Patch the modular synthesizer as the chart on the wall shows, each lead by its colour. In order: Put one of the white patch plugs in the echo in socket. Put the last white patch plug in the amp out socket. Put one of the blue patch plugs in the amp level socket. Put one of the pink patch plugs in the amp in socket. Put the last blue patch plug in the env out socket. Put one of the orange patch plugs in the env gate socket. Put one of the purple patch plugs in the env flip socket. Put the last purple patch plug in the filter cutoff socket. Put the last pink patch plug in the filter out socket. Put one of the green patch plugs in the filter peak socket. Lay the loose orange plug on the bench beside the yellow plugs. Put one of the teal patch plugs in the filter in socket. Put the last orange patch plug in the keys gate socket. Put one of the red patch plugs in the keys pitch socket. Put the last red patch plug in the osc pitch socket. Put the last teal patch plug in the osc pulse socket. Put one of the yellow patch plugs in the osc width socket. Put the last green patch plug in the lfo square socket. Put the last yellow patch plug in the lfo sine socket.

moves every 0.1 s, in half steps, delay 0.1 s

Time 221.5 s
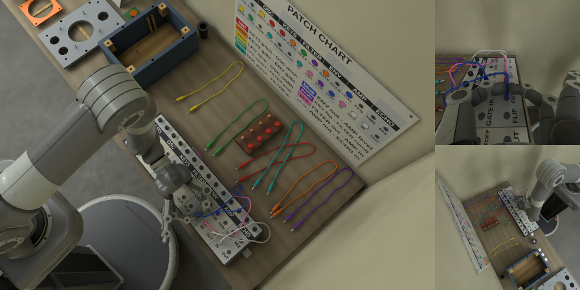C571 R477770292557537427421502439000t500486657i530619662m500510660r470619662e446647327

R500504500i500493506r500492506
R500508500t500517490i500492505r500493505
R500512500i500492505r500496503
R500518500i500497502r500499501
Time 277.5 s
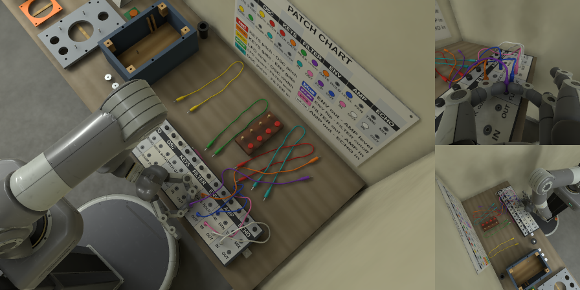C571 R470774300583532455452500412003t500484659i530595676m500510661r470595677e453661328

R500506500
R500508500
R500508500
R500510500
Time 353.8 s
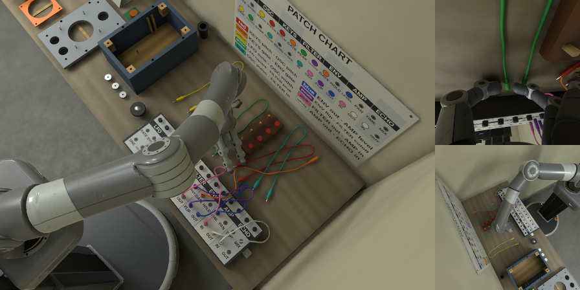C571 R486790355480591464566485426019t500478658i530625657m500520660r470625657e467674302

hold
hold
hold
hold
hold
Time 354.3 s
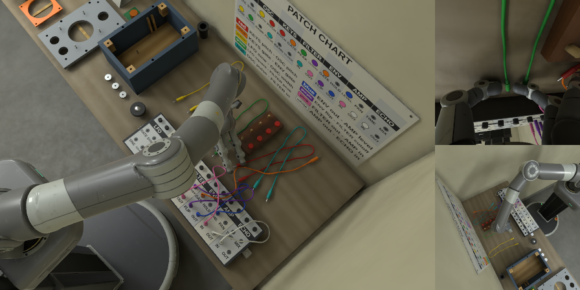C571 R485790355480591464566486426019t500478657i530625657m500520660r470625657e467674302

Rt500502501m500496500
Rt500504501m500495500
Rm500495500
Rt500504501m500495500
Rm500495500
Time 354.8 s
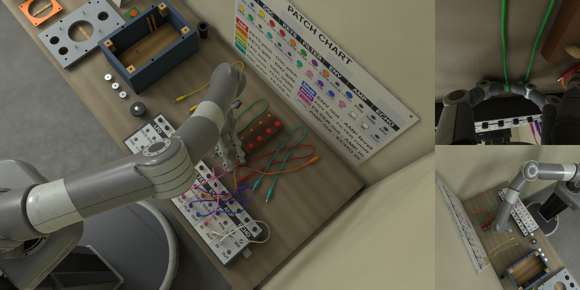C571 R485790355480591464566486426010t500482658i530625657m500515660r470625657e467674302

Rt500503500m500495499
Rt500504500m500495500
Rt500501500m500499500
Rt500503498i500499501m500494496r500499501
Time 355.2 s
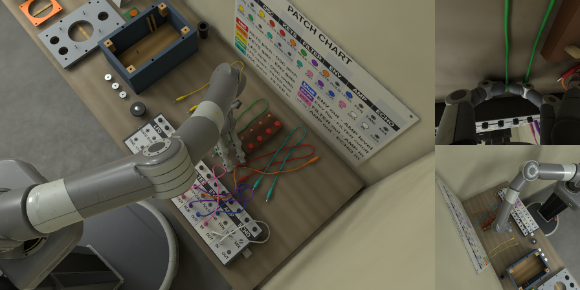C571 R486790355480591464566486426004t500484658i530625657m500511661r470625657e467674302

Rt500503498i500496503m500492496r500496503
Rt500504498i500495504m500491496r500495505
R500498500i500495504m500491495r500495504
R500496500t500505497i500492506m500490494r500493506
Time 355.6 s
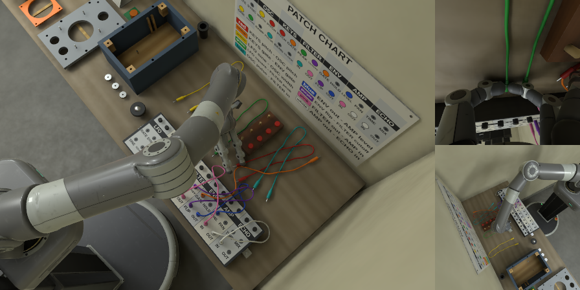C571 R486790355480591464566485426004t500484658i530621660m500511661r470621661e467674302

R499490498t500506497m500489494r500493505
R499482498500500500500i500492506r500494505
R500478500t500507496i500492505m500488493r500496503
R500474500t500506497i500492505m500490495r500494504
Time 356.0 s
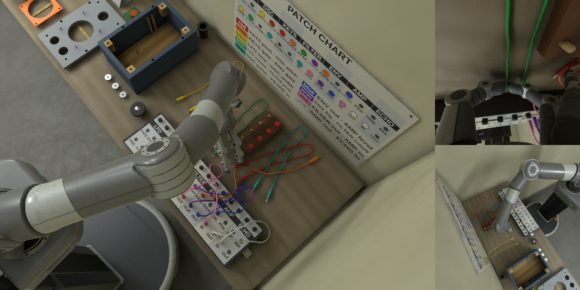C571 R486787354480591464566485426003t500484658i530613666m500511661r470614666e467672302

R500472500i500492505r500496503
R500472500i500492505r500499501
R500484500i500492505m500490494
Ri500491504
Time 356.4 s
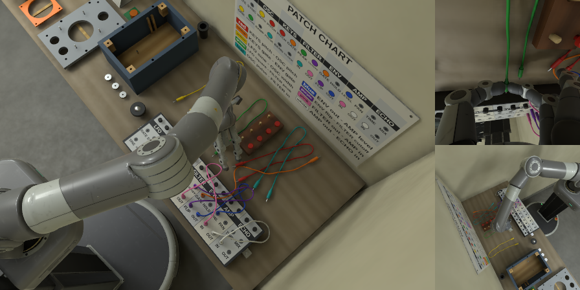C571 R485782354480591464566485426003t500484658i530603672m500510661r470608670e466668301

R500500500
hold
R500498500t500507496i500499501m500489493
R500482500t500509495m500485491
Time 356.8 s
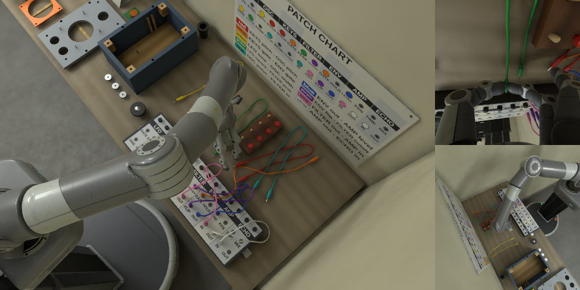C571 R485781354480591464566485426003t500484658i530596675m500510661r470609670e466668301

R500460500499498498500t500510495r500499500
R496424501492494486500
R493392503484490470500t500511494i500499500m500483490r500498501e460408523
R488374507474494452500t500513492m500480487r500495503e447402534
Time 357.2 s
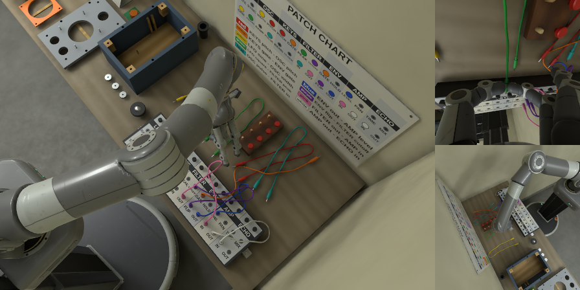C571 R486769354488591460566477429003t500484659i530595676m500510661r470607670e464660301

R487368505468504437500t500515491m500478485r500494504e429400554
R489368504473512427500i500501500m500477484r500496502e409396564
R490368506480516424500t500515490i500502499m500476484r500499500e400402562
R489366504491518424500t500516489i500503499m500476483r500501499e398412547
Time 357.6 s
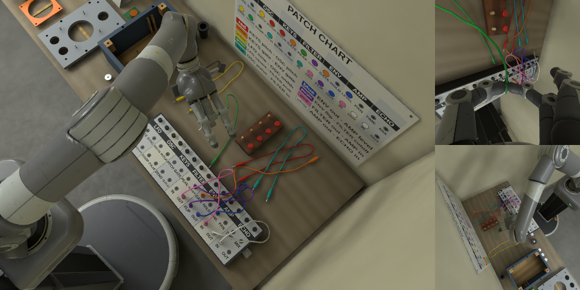C571 R484740355528577443541437434003t500484659i530595676m500510661r470602674e448637311

R491366504500520425500m500475483r500499500e399424534
R492366501509522425500t500517489i500502499m500474482e402432520
R491366504518522426500t500517488r500497501e409440508
R493368503525522428500t500518488m500473481e416448499
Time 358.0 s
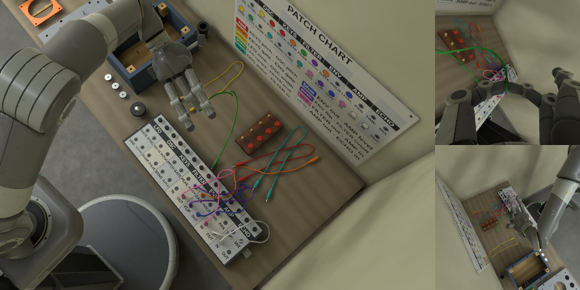C571 R482710356557555439491431429003t500484659i530598675m500510661r470600674e426619318

R494368500532524429500e420454493
R494366500538522433500t500519487i500499500m500472479r500498501e423456485
R496368501541520436500e431462478
R500372504542516449500t500519486i500498501m500471478r500498501e445470470
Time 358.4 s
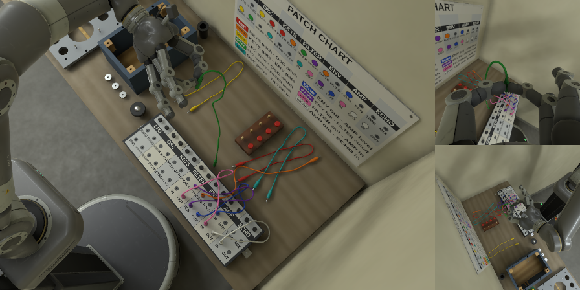C571 R481680356571538440449468420003t500484659i530597675m500510661r470598674e408608315

R503378507537510464500
R508406514522506480500t500520486i500498501r500498501
R510440524
R517472536499500498500
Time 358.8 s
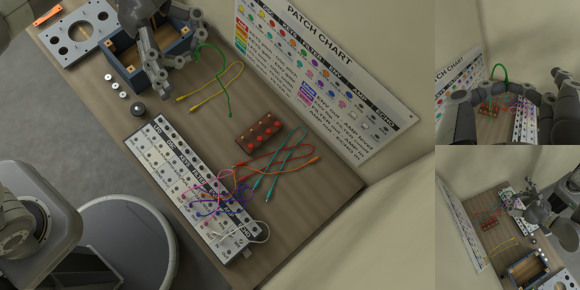C571 R482656358575535444440500420003t500484659i530596676m500510661r470597675e398602309

R519494542
R521502548
R524500555
R527500562t500518487i500499501m500473480r500498501
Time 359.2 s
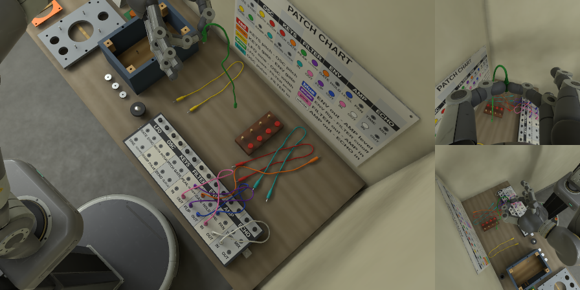C571 R486654368575534443439500420003t500484659i530595676m500510661r470596676e402606316

R527502567t500520486m500470477e533540551
R528502564
R528500564
R526500565
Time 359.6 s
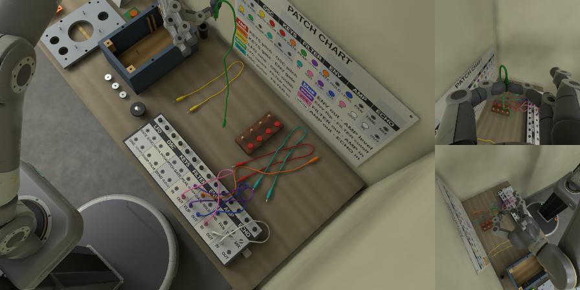C571 R492654383574535443439500421003t500484659i530595676m500510661r470594676e409615328

R525502563
R525506557
R524512549
R518538540
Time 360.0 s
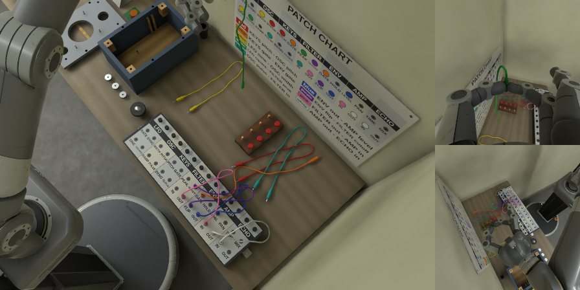C571 R497655395574535443439500421003t500484659i530594677m500510661r470594677e413628341

R513568532e517542526
R503602507e517518504
R494626479t500517488i500499500m500474481r500499500e511492485
R480614450t500514491i500496501m500479486r500496501e505470470
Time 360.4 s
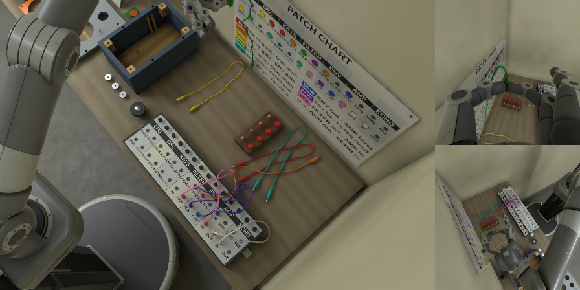C571 R500673400575534443440500420003t500484659i530594677m500510661r470594677e416637347

R471594432t500515490i500498501m500478485r500498501e502458462
R468584426t500516489i500501500m500475483r500501500
R468586420t500518487m500473480
R462594405t500520486m500471478r500502499
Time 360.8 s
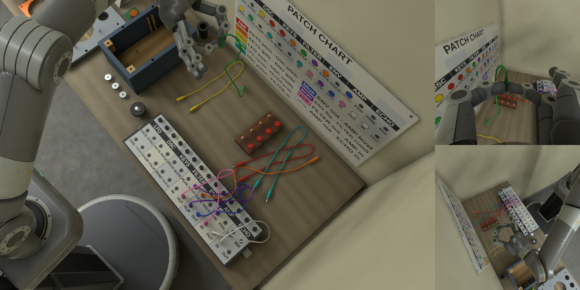C571 R494695386576533444441501420003t500484659i530593677m500510661r470593677e417629340

R454600391i500501499e502474467
R449608378e507482474
R445622367e509492484
R440632356e514508499
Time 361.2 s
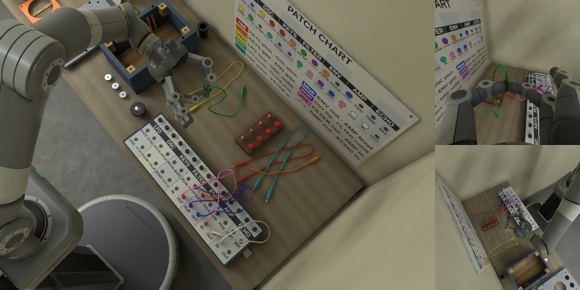C571 R484718361576533444441501420003t500484659i530594676m500510661r470594676e416623334

R438636350e522526513
R442630360e530544527
R454616389e532558537
R468600426e531566539
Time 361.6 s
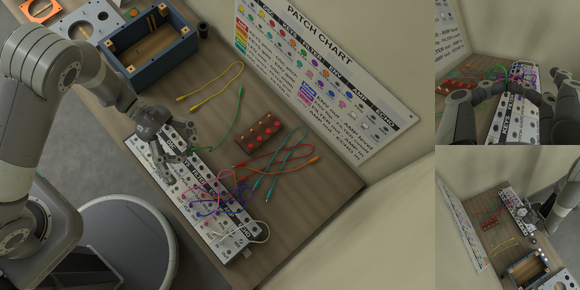C571 R471748329576533444440501420003t500484659i530594676m500510661r470594676e421629336

R483584462e527566536
R492566486e520556529
R499540498
R500518500t500519486
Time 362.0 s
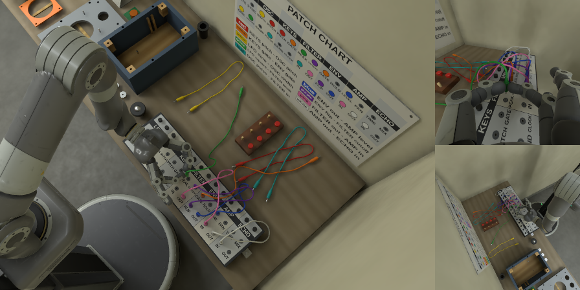C571 R467764322576533444440500420003t500484659i530594676m500510661r470594676e426644345

R500506500t500518487i500499501m500474481r500499500
Rt500514490i500497502m500479486r500497501
Rt500511493i500495502m500484490r500496502
Rt500510493i500498501r500499501
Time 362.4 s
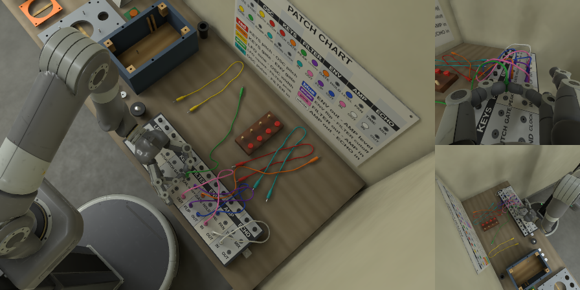C571 R467766322575534443440500420003t500484659i530593677m500510661r470593677e427646346

R500504500499500498500i500501499r500501500
R497516503497500493500
R497524503496500489500
R499522503i500502499r500502499
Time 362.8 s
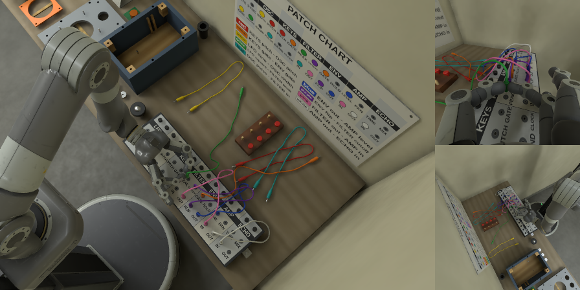C571 R467768322576530443440501420003t500484659i530592677m500510661r470592677e426649349

R500518500
R503514497t500512492m500482488
R504510499t500514491i500501500m500479486
R502508499t500516490m500477484e508508499
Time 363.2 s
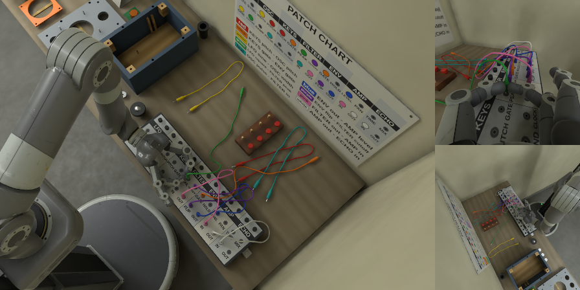C571 R467772322577529443440501420003t500484659i530594676m500510661r470596676e425654352

Rt500517488m500474481
R500506500t500519487m500472479
R500506500503498501500t500520486m500471478
R501508502
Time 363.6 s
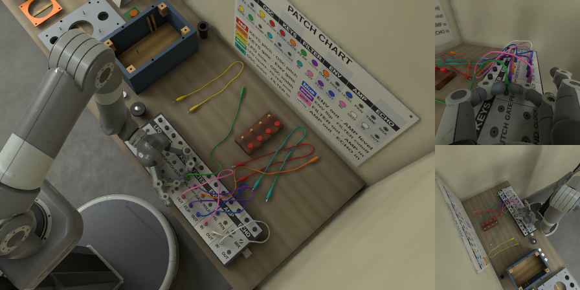C571 R467772322577529443440501420003t500484659i530594676m500510661r470596675e426655352

R500508500503500503500
R500510500
R500508500504500500500
R500510500504502500500
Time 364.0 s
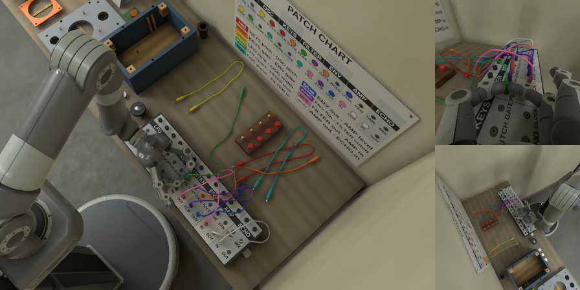C571 R467773322576531444440501420003t500484659i530594676m500510661r470597675e427654351

hold
hold
R501508502502500499500
hold
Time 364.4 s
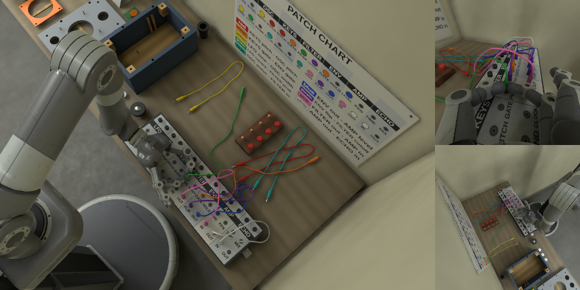C571 R467774322576533444440500420003t500484660i530594676m500510661r470598675e428654350

hold
R500504500
hold
hold
R500500500500500500500
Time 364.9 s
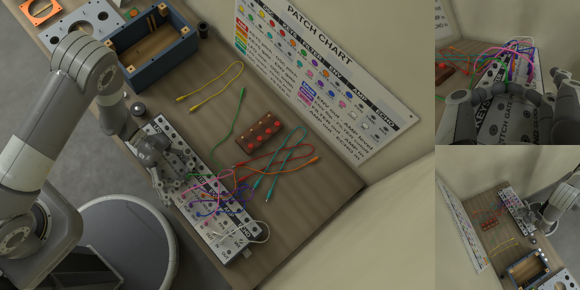C571 R467774322576533444441500419002t500484660i530594676m500510661r470598675e428654350

hold
hold
hold
Rt500516489m500476483r500497501
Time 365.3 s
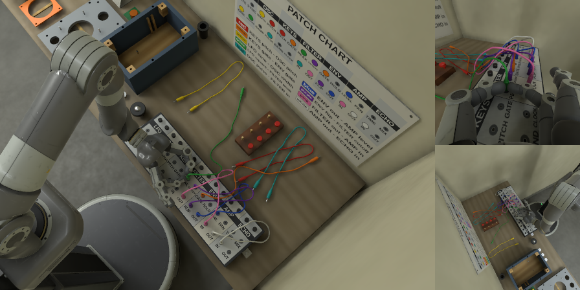C571 R467774322576534444441499419002t500484660i530594676m500510661r470598675e428653350

Rt500507496m500490494r500499501
Rt500499500m500501500r500501500
Rt500498500m500502500
Rt500496500m500504500r500499500
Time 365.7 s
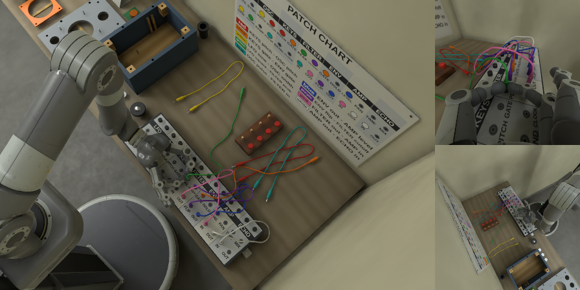C571 R467774322576534444441499419003t500484659i530594676m500510661r470599674e428653350

Rt500495500m500505500
Rt500497499i500514493m500506499r500510494
Rt500499499i500520489m500504499r500521487
Rt500501499i500522486r500523485
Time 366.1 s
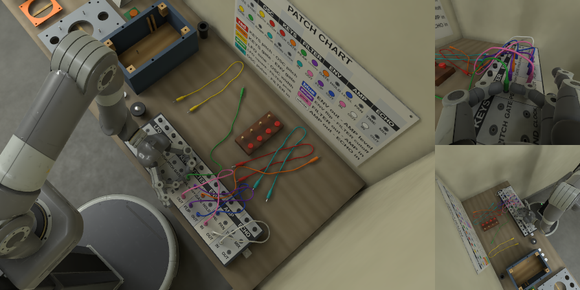C571 R467774322576534444441500419013t500480659i530602673m500516660r470604671e428653350

Ri500515489
Ri500511492
R504494499505500502500r500502498
R509488494509502507500i500504497
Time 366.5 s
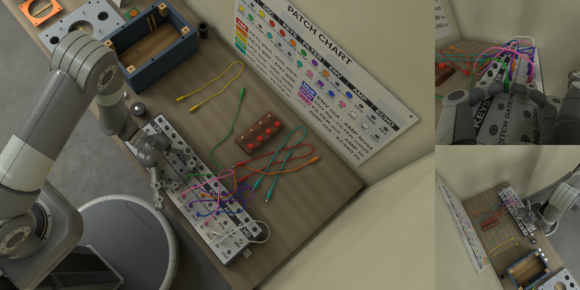C571 R467774322576534444441500419013t500481658i530622660m500517660r470624658e428654350

R510484492511502511500i500502498r500501499
R510484492509500512500r500503497
R505488496506500509500
R502496499
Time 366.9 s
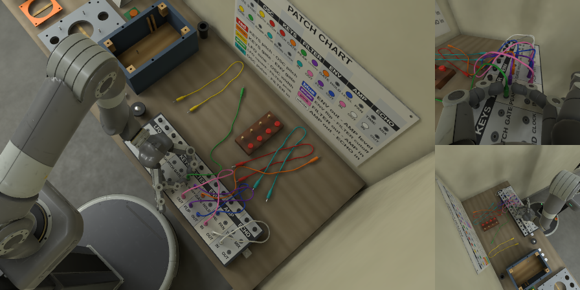C571 R469771320573543447440501420013t500481658i530624657m500517660r470622659e431645342

hold
hold
Rt500504500m500497500r500503497
Rt500505500m500495500
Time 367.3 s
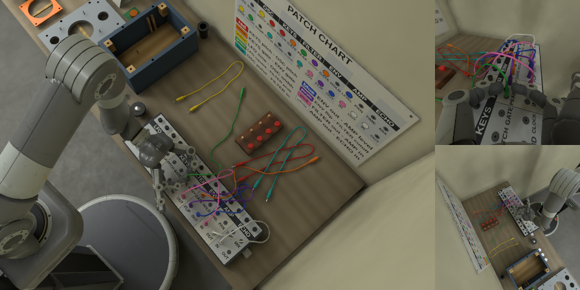C571 R469771320572544447440501420013t500481658i530624657m500517660r470622659e432644341

Rt500505500m500495500
Rt500504500m500495500r500503497
Rt500499500m500495500
Rt500505497i500498502m500491495r500502498
